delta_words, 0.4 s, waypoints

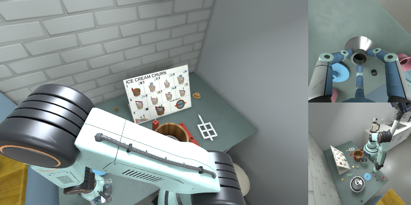R -257 767 94, 0 100 0, -86 0 -51, 42, tips 0 -29 146, 25 15 146, -25 15 146. Base. Camera 804, 0 77 64, 100 0 0

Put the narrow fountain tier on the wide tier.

R up 7 close 36t500519493i476485487m524486488 B500500500
